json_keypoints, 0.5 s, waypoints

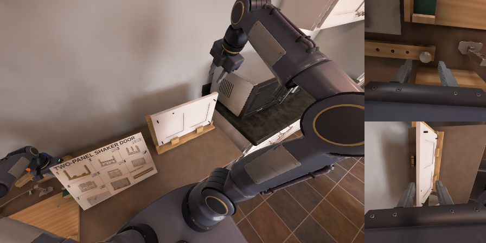R 398 -392 1339, 36 -5 -93, -93 -13 -35, 42. L 590 462 869, 1 0 -100, 0 100 0, 54. Base. Head -29 49. Camera 41 -37 1597, 58 -32 -75, -48 -88 0
{"right": {"points": [355.0, -386.4, 1450.9, 426.6, -388.1, 1349.8, 369.2, -396.0, 1328.2]}, "left": {"points": [588.8, 462.7, 989.3, 590.4, 499.2, 869.2, 590.5, 425.5, 869.4]}, "base": [0.0, 0.0, 0.000], "head": [-0.500, 0.850]}

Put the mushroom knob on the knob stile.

{"right": {"points": [355.2, -386.4, 1451.0, 426.7, -388.0, 1349.8, 369.2, -396.0, 1328.2]}, "left": {"points": [589.0, 462.3, 943.8, 590.6, 498.9, 823.7, 590.8, 425.2, 823.9]}, "base": [0.1, 0.0, 0.000], "head": [-0.500, 0.849]}
